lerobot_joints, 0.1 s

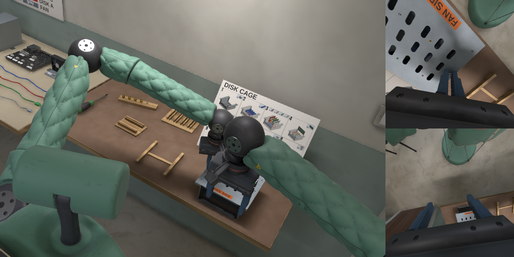R joints 133 60 -81 137 -40 102 -97, 362 -214 342, 0 0 -100, -4 100 0, 80. L joints 118 25 -112 108 111 -74 107, 691 -16 91, 0 1 -100, -53 85 0, 8. Torso joints 505. Base. Camera -243 -410 1034, 70 37 -61, 55 -82 13
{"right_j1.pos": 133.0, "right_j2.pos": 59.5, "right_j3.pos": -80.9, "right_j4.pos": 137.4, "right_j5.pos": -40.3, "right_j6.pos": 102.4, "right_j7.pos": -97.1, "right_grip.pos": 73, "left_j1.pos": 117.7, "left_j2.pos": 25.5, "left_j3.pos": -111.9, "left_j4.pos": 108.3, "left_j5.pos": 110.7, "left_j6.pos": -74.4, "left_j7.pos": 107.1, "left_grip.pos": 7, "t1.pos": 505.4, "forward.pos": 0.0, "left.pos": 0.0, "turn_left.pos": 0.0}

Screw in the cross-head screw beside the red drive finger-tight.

{"right_j1.pos": 133.0, "right_j2.pos": 59.6, "right_j3.pos": -81.0, "right_j4.pos": 137.4, "right_j5.pos": -40.4, "right_j6.pos": 102.4, "right_j7.pos": -97.0, "right_grip.pos": 73, "left_j1.pos": 115.2, "left_j2.pos": 26.4, "left_j3.pos": -108.9, "left_j4.pos": 108.5, "left_j5.pos": 108.7, "left_j6.pos": -76.4, "left_j7.pos": 80.6, "left_grip.pos": 0, "t1.pos": 505.7, "forward.pos": 0.0, "left.pos": 0.0, "turn_left.pos": 0.0}
